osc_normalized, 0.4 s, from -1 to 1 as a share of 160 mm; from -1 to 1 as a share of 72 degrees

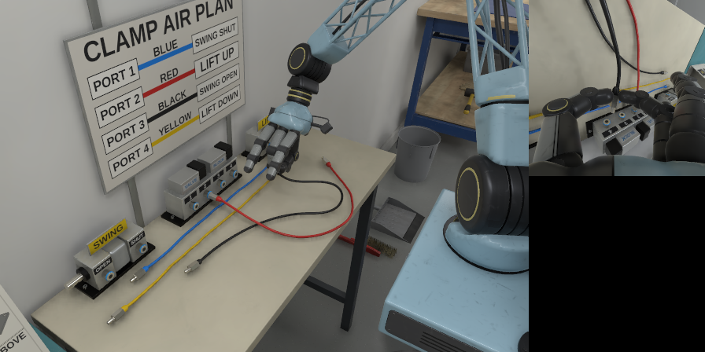R 553 -64 89, -2 57 -82, -3 82 57, 6, tips 0 -18 158, 30 97 175, 0 12 160, -30 96 176. Camera 90 716 726, 44 -68 -58, -84 -54 0

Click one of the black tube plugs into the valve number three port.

[0.308, 0.334, -0.186, 0.000, 0.000, 0.000, 1.00, 0.000, 0.000, 0.000, 0.000, 0.000, 0.000, 0.000, 0.000, 0.000, 0.000, 0.000, 0.000]
